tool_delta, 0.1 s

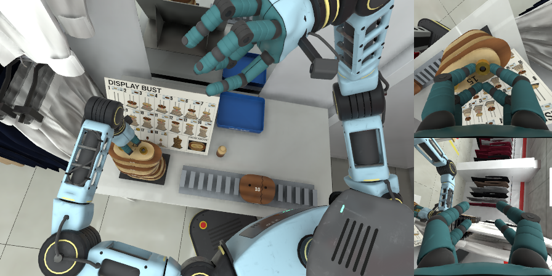R 21 240 181, -86 25 -45, -23 -97 -10, 44, tips 19 -30 131, 19 30 131, -19 30 131, -19 -30 131. L -193 737 241, 0 100 0, -77 0 63, 18, tips 19 17 131, 19 -18 131, -19 -7 127, -19 6 128. Base. Camera 1006, 9 94 34, 100 -9 0

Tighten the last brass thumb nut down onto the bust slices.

R500500499500500500501i500500500m500501500r500499500 L499496500500500519485t500491497i500513495m500502499r500499499 B500500500
